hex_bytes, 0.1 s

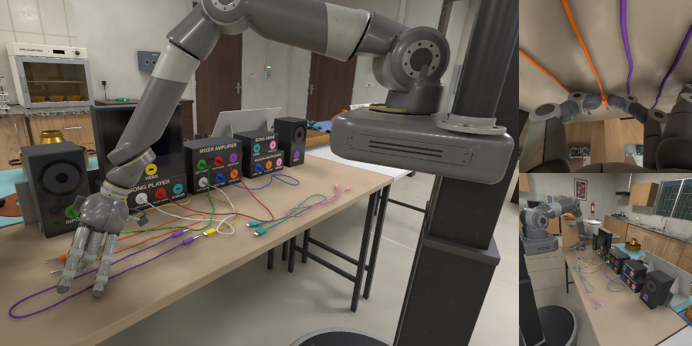R -400 430 567, -40 86 -31, 50 -8 -86, 8, tips 0 -19 157, 30 125 157, 0 13 161, -30 124 158. Base. Camera 437, 1 32 95, 100 -4 0

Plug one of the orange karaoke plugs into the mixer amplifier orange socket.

7FC7FB802800800800FFF80086B7C08007D98218007677898007D2825800800800
